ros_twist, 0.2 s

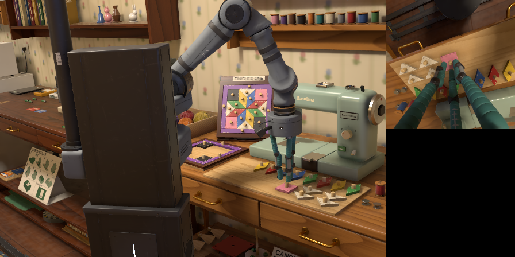R 218 -363 816, 0 0 -100, 14 99 0, 22. Base. Camera -1140 -462 1376, 93 26 -28, 25 -97 -8

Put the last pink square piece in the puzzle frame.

twist: {linear: {x: 0.000, y: -0.001, z: -0.050}, angular: {x: 0.00, y: 0.00, z: 0.00}}
gripper: {position: 0.022}
cmd_vel: {linear: {x: 0.000, y: 0.000}, angular: {z: 0.00}}
